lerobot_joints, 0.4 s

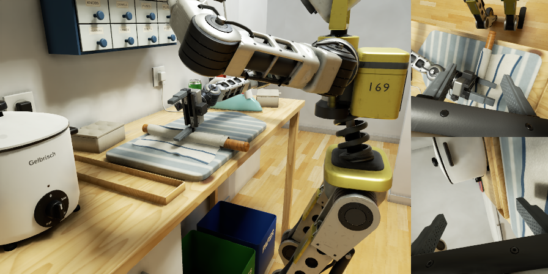R joints 68 21 -87 92 -50 12 28, 457 157 113, 15 97 -17, -2 -17 -98, 109. L joints 107 52 -71 100 132 -106 56, 352 172 302, -22 -38 -90, 11 91 -41, 70. Torso joints 427. Base. Camera 32 974 380, 35 -87 -33, -93 -37 -1
{"right_j1.pos": 68.4, "right_j2.pos": 21.0, "right_j3.pos": -87.0, "right_j4.pos": 91.8, "right_j5.pos": -50.1, "right_j6.pos": 11.8, "right_j7.pos": 28.4, "right_grip.pos": 99, "left_j1.pos": 106.9, "left_j2.pos": 51.6, "left_j3.pos": -71.2, "left_j4.pos": 100.3, "left_j5.pos": 132.2, "left_j6.pos": -105.8, "left_j7.pos": 55.6, "left_grip.pos": 64, "t1.pos": 427.4, "forward.pos": 0.0, "left.pos": 0.0, "turn_left.pos": 0.0}

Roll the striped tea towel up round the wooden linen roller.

{"right_j1.pos": 72.1, "right_j2.pos": 19.2, "right_j3.pos": -89.0, "right_j4.pos": 91.2, "right_j5.pos": -49.3, "right_j6.pos": 10.2, "right_j7.pos": 31.2, "right_grip.pos": 100, "left_j1.pos": 106.9, "left_j2.pos": 51.6, "left_j3.pos": -71.1, "left_j4.pos": 100.3, "left_j5.pos": 132.3, "left_j6.pos": -105.8, "left_j7.pos": 55.6, "left_grip.pos": 64, "t1.pos": 427.3, "forward.pos": -0.1, "left.pos": 0.0, "turn_left.pos": 0.0}
